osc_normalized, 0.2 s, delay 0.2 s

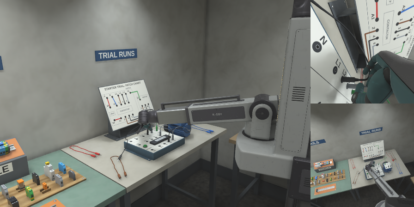R 733 -165 90, -20 -68 -71, 88 -44 17, 10, tips 18 28 104, 18 67 105, 6 38 91, -9 31 78, -19 32 70. Base. Camera 34 1213 667, 41 -88 -26, -91 -42 -1

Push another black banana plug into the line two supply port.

[0.023, 0.157, 0.101, 0.045, 0.004, 0.041, 0.91, 0.000, 0.011, 0.001, -0.005, 0.003, 0.000, 0.000, 0.000, 0.000, 0.000, 0.000, 0.000, 0.000, 0.000, 0.000, 0.000, 0.000, 0.000]
